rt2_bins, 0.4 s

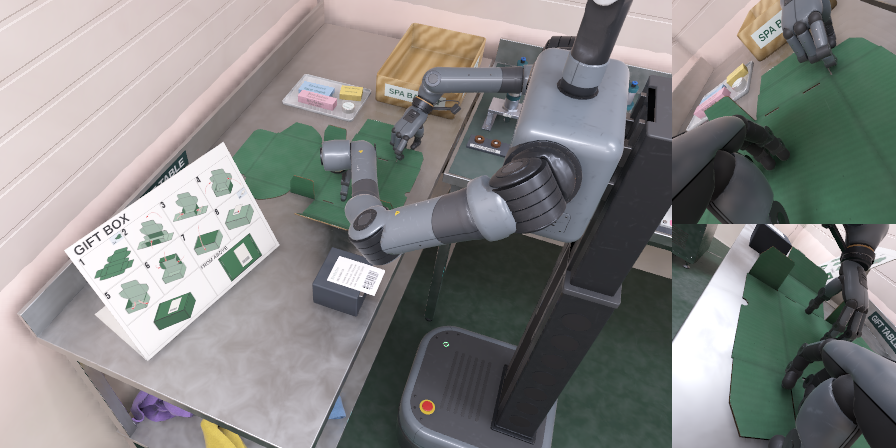R 410 -348 1, 4 9 -100, 42 90 9, 29, tips 16 15 108, 27 77 109, 6 43 75, -13 40 67. L 523 -147 17, 1 -1 -100, -25 97 -1, 80, tips 16 4 123, 28 -92 125, 6 -93 124, -17 -95 121. Base. Camera 125 924 1099, 25 -63 -74, -93 -37 0

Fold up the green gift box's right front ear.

0 128 130 141 128 128 128 180 129 128 128 128 128 128 128 128 128 128 128 128 128 128 128 128 128 128 47 128 129 128 128 128 128 128 128 128 128 128 128 128 128 128
